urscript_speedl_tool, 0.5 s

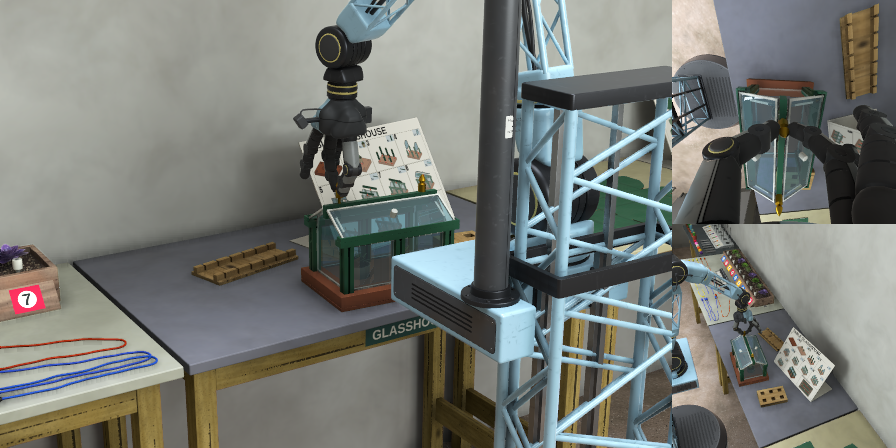R 3 556 1994, -3 100 5, -44 -6 89, 8, tips 0 -17 175, 30 99 175, 0 14 177, -30 97 175. Base. Camera 792, 0 31 95, 100 1 0

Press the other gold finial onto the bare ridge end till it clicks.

speedl(in_tool([0.000, -0.004, 0.040, 0.00, 0.00, 0.00]), a=5)
rq_move(255)
set_thumb([0.000, 0.000, 0.000])
set_index([0.000, -0.004, 0.000])
set_middle([0.000, 0.000, 0.000])
set_ring([0.000, 0.000, 0.000])
set_base([0.000, 0.000, 0.000])
